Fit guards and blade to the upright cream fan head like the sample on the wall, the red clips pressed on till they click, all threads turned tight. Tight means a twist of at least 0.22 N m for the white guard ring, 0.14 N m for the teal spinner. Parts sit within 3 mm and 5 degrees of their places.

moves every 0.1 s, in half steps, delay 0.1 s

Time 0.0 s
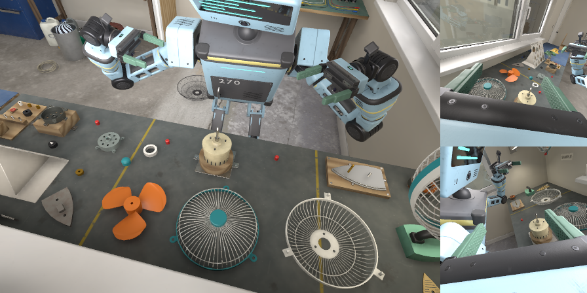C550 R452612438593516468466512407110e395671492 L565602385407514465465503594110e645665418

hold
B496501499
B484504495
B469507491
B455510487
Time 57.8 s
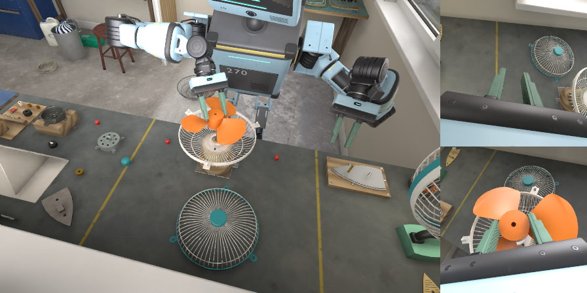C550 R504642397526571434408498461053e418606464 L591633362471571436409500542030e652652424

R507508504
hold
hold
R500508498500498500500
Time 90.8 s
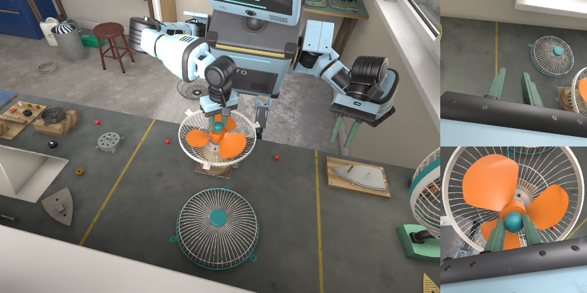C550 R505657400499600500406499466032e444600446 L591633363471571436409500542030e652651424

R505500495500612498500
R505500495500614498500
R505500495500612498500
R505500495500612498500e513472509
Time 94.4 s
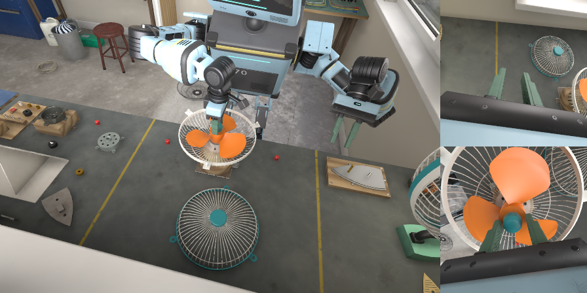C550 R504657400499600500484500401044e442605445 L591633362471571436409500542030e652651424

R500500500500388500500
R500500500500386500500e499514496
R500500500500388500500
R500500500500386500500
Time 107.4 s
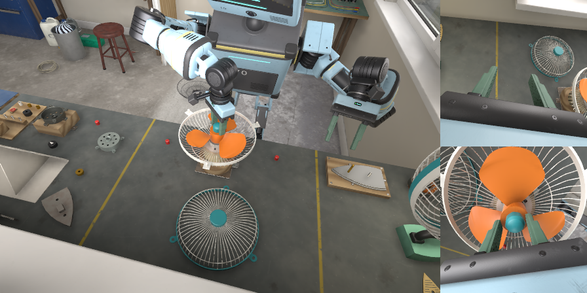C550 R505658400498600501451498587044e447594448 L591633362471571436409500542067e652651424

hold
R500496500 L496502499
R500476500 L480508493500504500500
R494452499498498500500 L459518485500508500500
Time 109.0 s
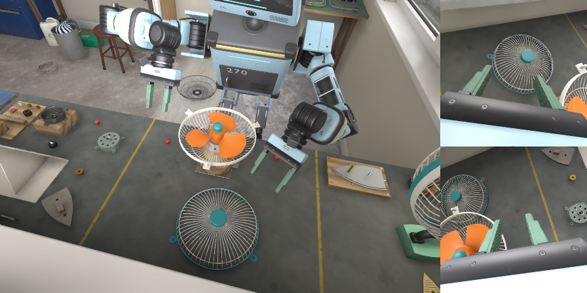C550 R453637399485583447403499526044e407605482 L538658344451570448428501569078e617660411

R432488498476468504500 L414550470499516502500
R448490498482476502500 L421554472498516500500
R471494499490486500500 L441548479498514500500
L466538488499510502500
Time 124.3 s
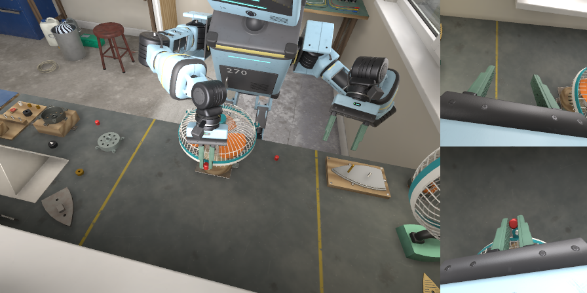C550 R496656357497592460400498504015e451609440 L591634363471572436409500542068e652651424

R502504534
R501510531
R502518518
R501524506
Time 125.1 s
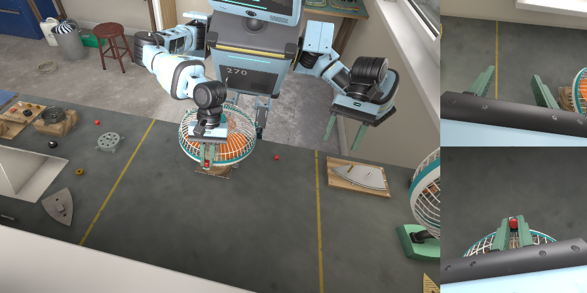C550 R497661363497592460400498504015e446610442 L591634363471571436409500542068e652651424

R501538494
R501538496
hold
hold
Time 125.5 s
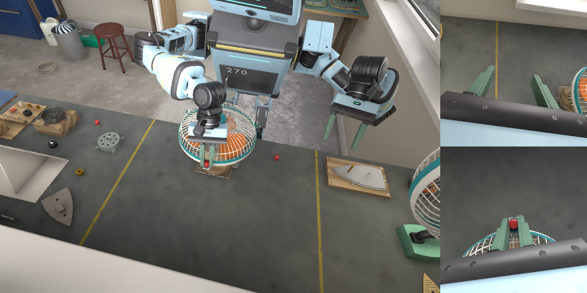C550 R497661363497591458400498504016e446610442 L591633363471571436409501542068e652651424

R501522498
R500512500
R500504500
R500496502
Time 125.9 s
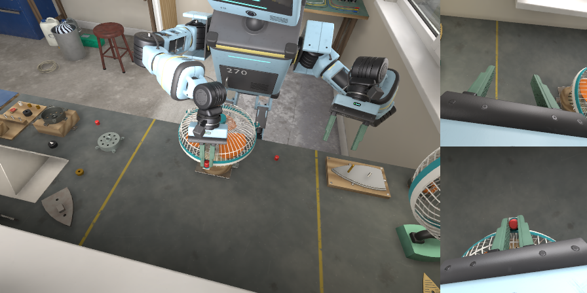C550 R497661363497591459400498504015e446610442 L591634363471572436409500542068e652651424

hold
hold
hold
R500496500500500500515 L500500500500500500472
hold
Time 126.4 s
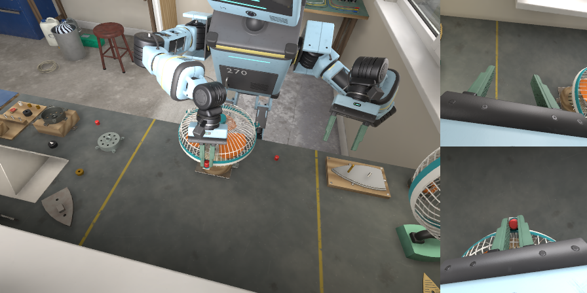C550 R497661363497592460400498504015e446610442 L591634362471572436409500542068e652651424

R500496502
hold
hold
hold
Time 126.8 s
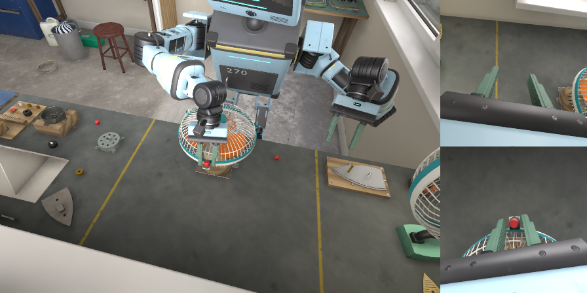C550 R497661363497592460400498504030e446610442 L591634362471572436409500542047e652651424

hold
hold
R500488500 L495508505
R498466500 L486524512500502500500
R482450511496500499500 L476546520500504500500
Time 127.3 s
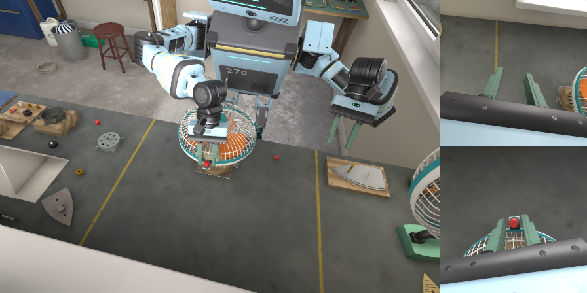C550 R497659363497592460400498504030e446610442 L590635363471572436409500542040e652651424

R453444526490498500500 L466566529500506500500
R428450540486498501500 L461578534500506500500
R415458548485498499500e411478567 L461586534500506500500
R414468552485500499500 L468592528500506500500
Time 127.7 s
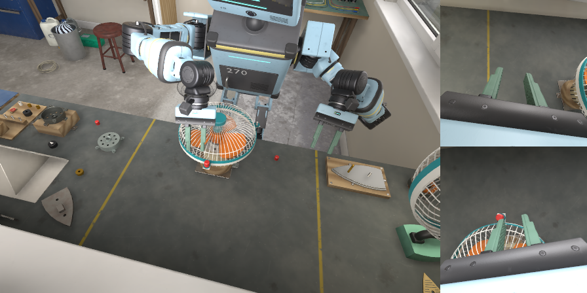C550 R486648369497588453400498503030e436605449 L583649369469571437411501545040e654658428

R412474552486500501500 L475596523500508500500
R411478551486498501500 L481596517500508500500
R410478551485498499500 L486594512500506500500
R412478552485498499500 L491582506500506500500
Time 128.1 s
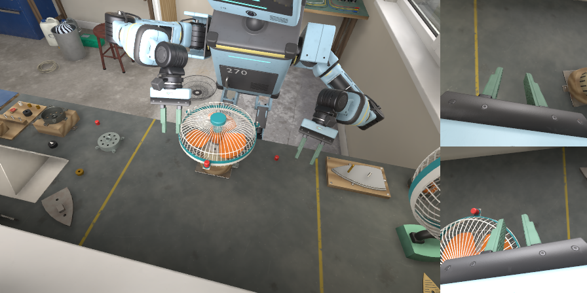C550 R467642380498583444400499502030e418604465 L578670374466571439413501550040e657668436

R411478551486498501500e440518593 L497562503
R410478551486500501500 L500540500500502500500
R411478551485500499500 L500518500
R423482546487498499500
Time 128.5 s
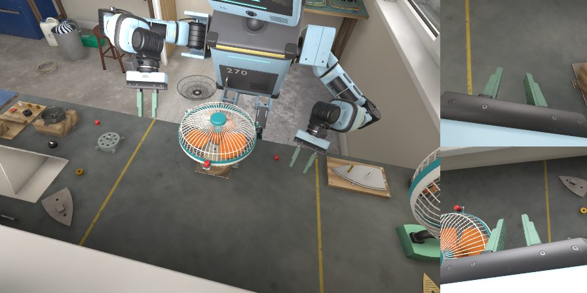C550 R448637391498576435400499501030e404609485 L577682374464571440415501552040e659673442

R441486535490498500500
R466492521
R485496508
R498498500500500500500
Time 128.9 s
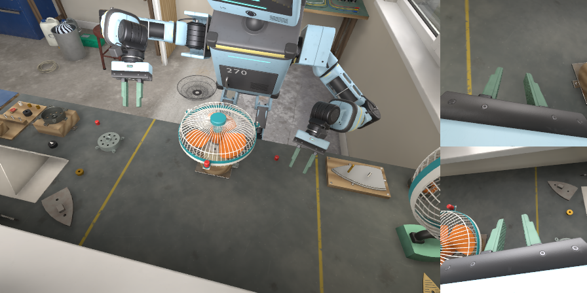C550 R437635398499572430400499500030e399615500 L577682374464571440415501552040e659673443

hold
hold
B496499500
B486495500
B471490500
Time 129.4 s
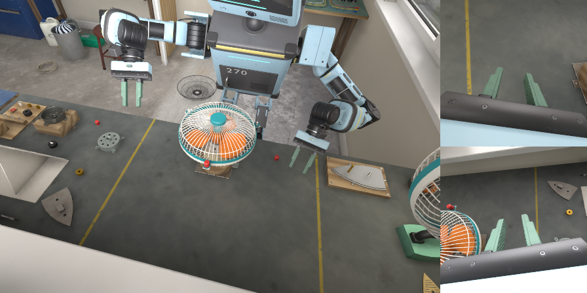C550 R437635398499572430400499500030e399615500 L577682375464571440415501552040e659673443

B458485500
B449482500
B447481500
B450483500
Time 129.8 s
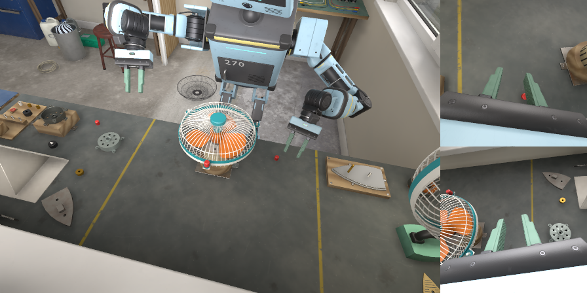C550 R435635418499572430400499500030e397615517 L575682395464571440415501552040e657673460

B458486500
B470490500
B486495500
hold
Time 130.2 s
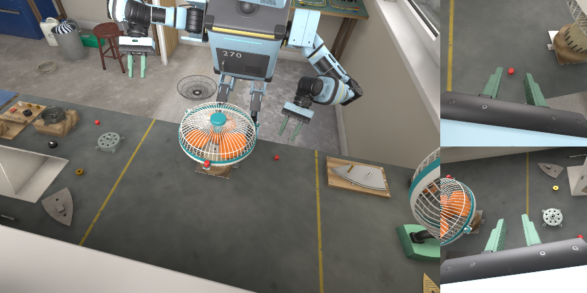C550 R433634437499571430400499500030e395615537 L573681413464571439415501552040e655673479

hold
hold
hold
hold
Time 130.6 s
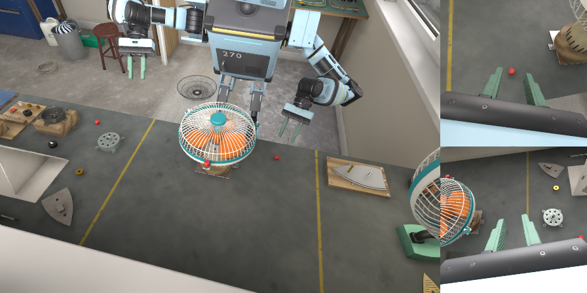C550 R433635435499572430400499500030e394615537 L573682411464571440415501552040e654673480

hold
hold
hold
L500512500
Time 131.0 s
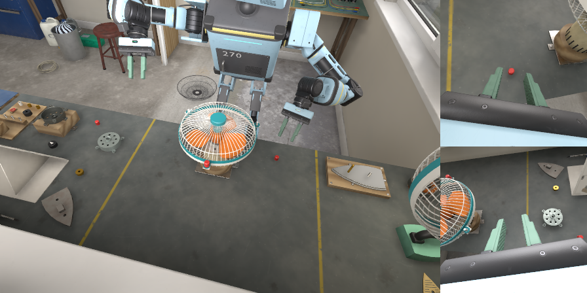C550 R433635435499572430400499500030e394615537 L573682412464571440415501552040e654673480

L498526499
L498530499
L498526499
L500516500
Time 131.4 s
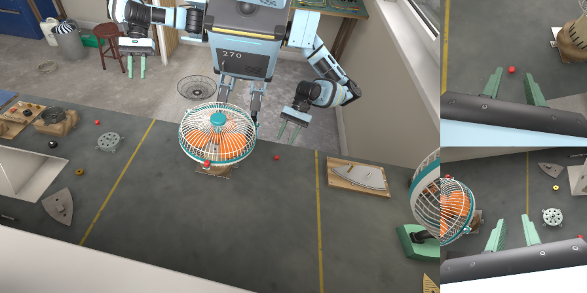C550 R433635435499572430400499500030e394615537 L573687411464571440415501552040e654675481

hold
hold
hold
L493520489
L487540481
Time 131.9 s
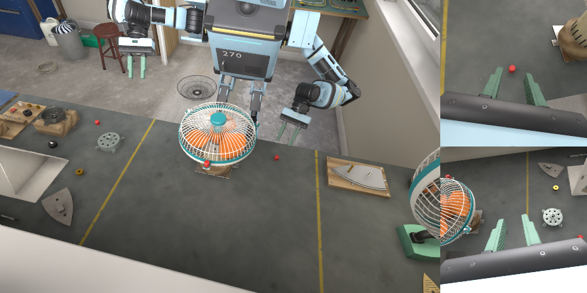C550 R433635435499572430400499500030e394615537 L573688411464571440415501552040e654675482

L481556474
L481558472500502500500
L484548477
L490534484
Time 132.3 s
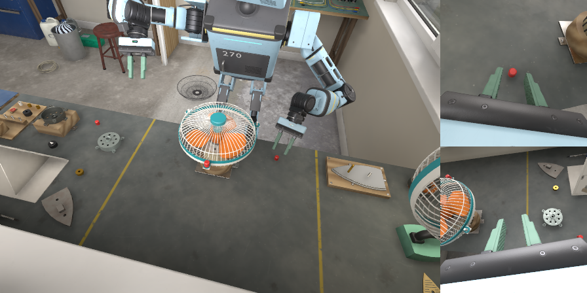C550 R433635435499572430400499500030e394615537 L569699406464572440415501553040e650680482

L494516491
L497506497
hold
hold
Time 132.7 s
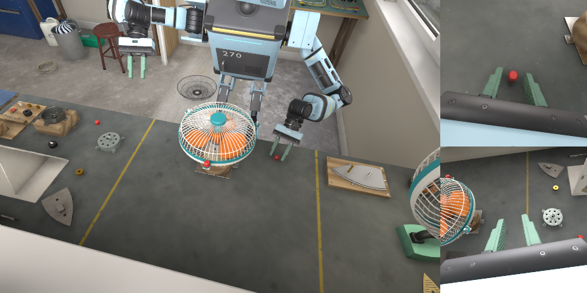C550 R433635435499572430400499500030e394615537 L568703404464572440415501553040e648683482

L500498500500500500460
hold
hold
hold
hold
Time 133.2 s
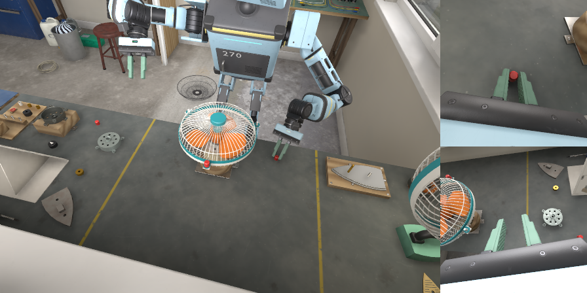C550 R433635435499572430400499500030e394615537 L568703404464572440415501553016e648683482

hold
L500496500
L500478500
L500452500500502500500
L499426502500512500500
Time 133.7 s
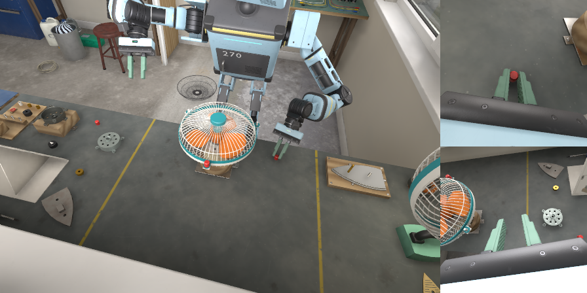C550 R433635435499572430400499500030e394615537 L568701404464571440415501553015e648682481

L495406503500522500500
L491392504500528500500
L485394508502528500500
L480394509500528500500
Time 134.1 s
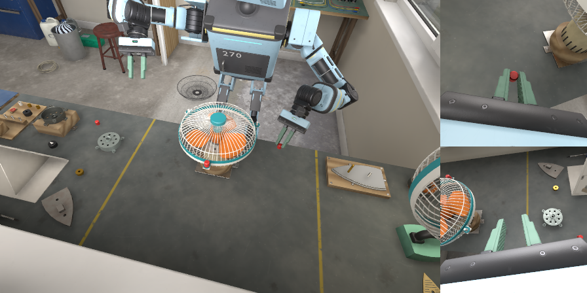C550 R433635435499572430400499500030e394615537 L567682405456571446423501564015e649674475

L472396511500528500500
L459402516500528500500
L444412522500528500500
L431434527500528500500
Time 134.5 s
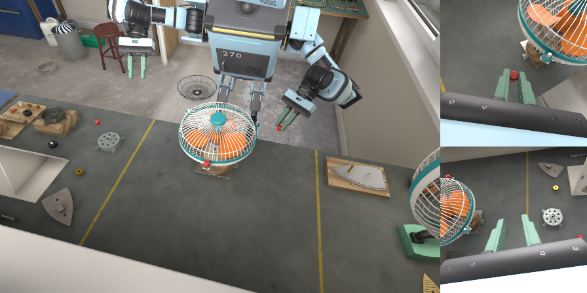C550 R433635435499572430400499500030e394615537 L560660407446571456438501578015e644665464

L427458528500526500500
L447498519500518502500
L479530507500508502500
L499528502
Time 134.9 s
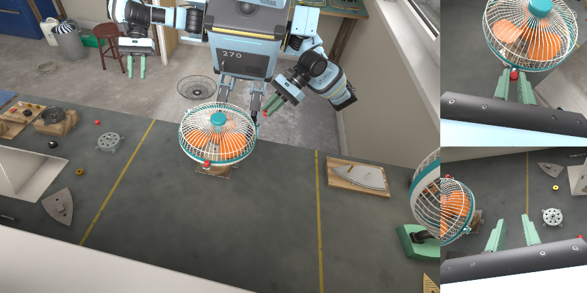C550 R433635435499572430400499500030e394615537 L547651412439572467453500588015e634661456

hold
hold
hold
L483502490
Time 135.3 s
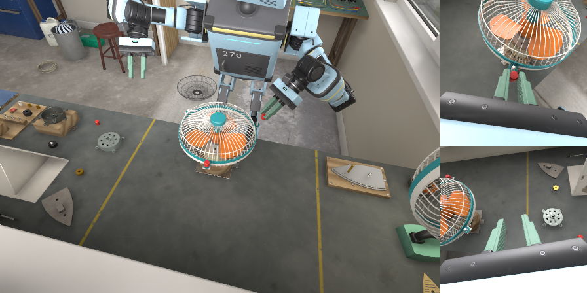C550 R433635435499572430400499500030e394615537 L546654413438571467454500589015e635663457

L467504483
L470512485
L481518490
L493524496
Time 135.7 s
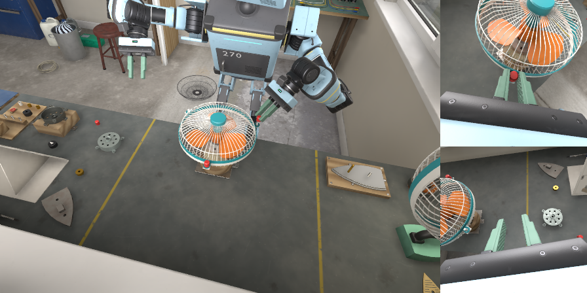C550 R433635435499572430400499500030e394615537 L541656410438571467454500589015e630664455

L500522500
L498528499
L495522497
L493526498
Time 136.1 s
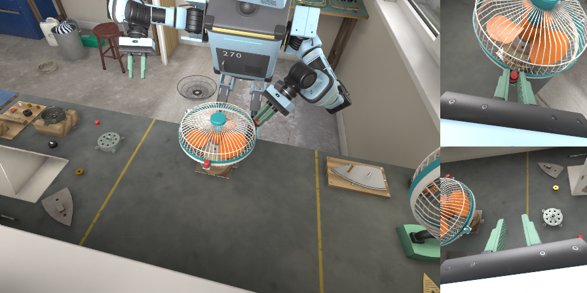C550 R433635435499572430400499500030e394615537 L541659410437570467453500589015e631666457

L493532496
L491534496
hold
hold
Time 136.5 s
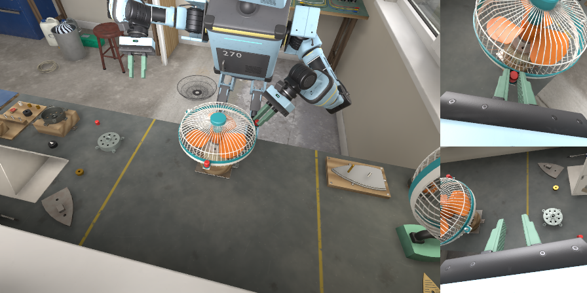C550 R433634436499572430400499500030e394615537 L541660410437569465453501588016e631667457

L495520497
L498510499
L500504500
L500498500
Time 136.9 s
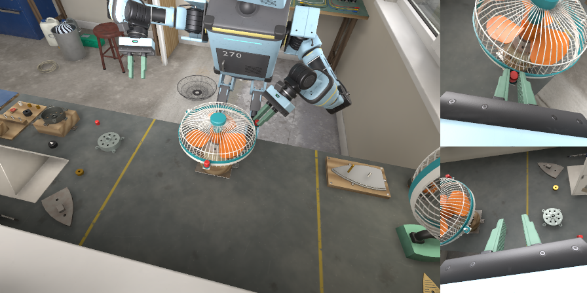C550 R433635435499572430400499500030e394615537 L541660410437570467453501589015e631666457

L500496500
hold
hold
R500500500500500500510 L500496500500500500514
hold
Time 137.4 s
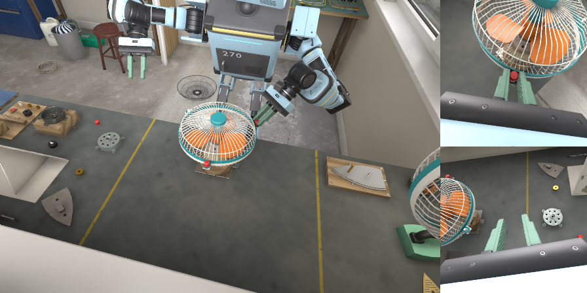C550 R433635435499572430400499500030e394615537 L541660410438571467454500589015e630666456

hold
hold
R490510502500506500500 L500488500
R475526506500516500500 L502466500500498500500
